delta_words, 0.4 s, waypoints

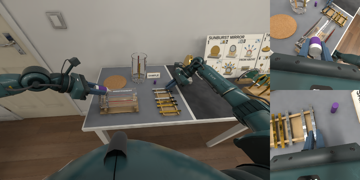R 219 434 460, -60 80 -3, -7 -1 100, 9. L -154 309 308, 65 64 41, 53 0 -85, 31. Base. Head -8 45. Camera 464, 0 71 71, 100 0 0

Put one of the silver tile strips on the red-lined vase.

R right 0 tipaway 0 close 2 L left 15 up 6 near 1 tipnear 1 close 5 B500500500 E500500
